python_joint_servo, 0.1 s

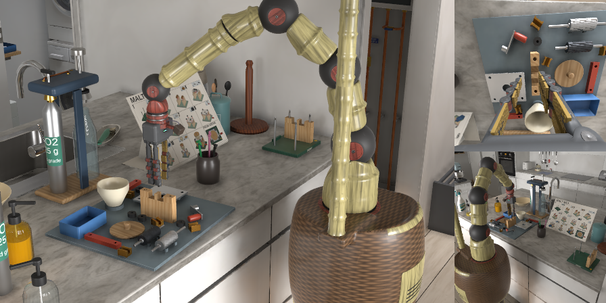R joints -28 13 26 90 0 52 22, 539 271 147, 0 -1 -100, -10 99 -1, 38. Torso joints 254. Base. Camera -794 1714 990, 56 -75 -36, -80 -60 0
arm.servo_j([-0.491, 0.220, 0.455, 1.564, -0.007, 0.901, 0.391])
arm.gripper.move(0.038)
torso.move(0.254)
base.move(0.000, 0.000, 0.000)

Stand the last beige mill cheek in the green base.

arm.servo_j([-0.508, 0.242, 0.462, 1.550, 0.002, 0.880, 0.402])
base.move(0.000, 0.000, 0.001)
